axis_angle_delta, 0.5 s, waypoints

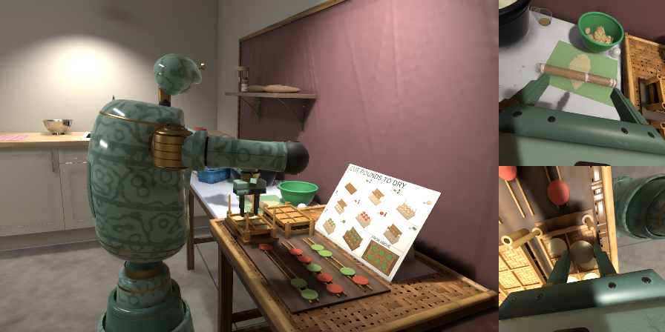R 370 -37 141, -1 -2 -100, -100 0 1, 42. L 461 403 203, 77 4 -64, 5 -100 -1, 110. Base. Camera -45 -1102 563, 35 91 -21, 93 -35 3

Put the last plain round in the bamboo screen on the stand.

right position: -0.1 -0.1 -4.6; rotation: 0.95 -0.30 -0.09 0.4; gripper: 4.1
left position: 0.0 0.0 0.0; rotation: -0.17 -0.05 -0.99 0.5
base: 0.0 -0.1 0.0
